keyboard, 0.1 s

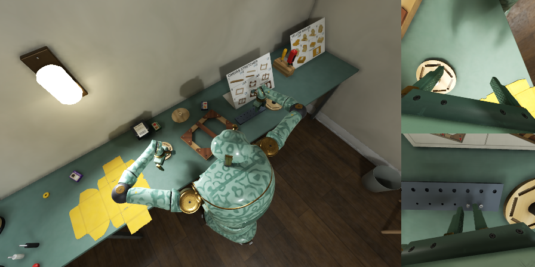R 345 1169 890, 0 100 1, 69 0 72, 22. L -334 1102 451, 1 100 0, -25 0 -97, 108. Base. Camera 1999, -8 86 51, 100 9 0

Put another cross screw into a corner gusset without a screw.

R> f2
